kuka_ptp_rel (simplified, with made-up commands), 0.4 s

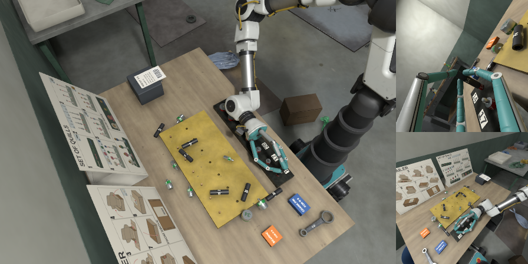R joints 21 58 -80 102 2 42 -153, 361 -15 79, 14 99 -1, 1 -1 -100, 14, tips 0 -17 200, 12 2 198, -12 2 198. Torso joints 431. Base. Camera 765 130 946, -25 -43 -87, -82 57 -4

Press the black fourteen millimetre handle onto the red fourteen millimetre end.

PTP_REL {A1 0.11, A2 0.61, A3 0.48, A4 1.25, A5 -0.27, A6 -0.10, A7 0.75}
GRIP(0.0)
SET_thumb({thumb_x 0.0, thumb_y 2.2, thumb_z -1.9})
SET_index({index_x 3.8, index_y -2.9, index_z 1.1})
SET_middle({middle_x -2.9, middle_y -2.7, middle_z 0.7})
